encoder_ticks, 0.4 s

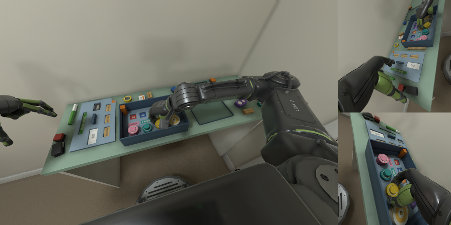R joints 81 44 -87 132 58 -67 47, 372 -53 835, -2 -3 -100, 71 71 -3, 37, tips 16 20 125, 23 73 126, 6 72 125, -10 43 56, -22 42 51. L joints 28 72 4 116 98 -91 -12, 381 340 966, 0 0 -100, -72 70 0, 96, tips 15 12 123, 24 -105 124, 6 -106 125, -10 -40 66, -21 -39 60. Torso joints 303. Base. Head -15 52. Camera 94 -19 1265, 60 -17 -79, -27 -96 0
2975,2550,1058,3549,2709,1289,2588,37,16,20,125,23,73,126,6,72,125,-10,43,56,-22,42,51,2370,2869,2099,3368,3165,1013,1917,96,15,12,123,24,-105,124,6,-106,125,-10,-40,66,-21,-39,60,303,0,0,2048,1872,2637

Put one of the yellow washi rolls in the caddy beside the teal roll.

2960,2549,1050,3545,2688,1297,2589,39,15,18,125,23,75,126,6,74,125,-10,43,56,-21,42,51,2370,2869,2098,3368,3165,1013,1917,96,15,12,123,24,-105,124,6,-106,125,-10,-40,66,-21,-39,60,303,0,0,2048,1872,2637
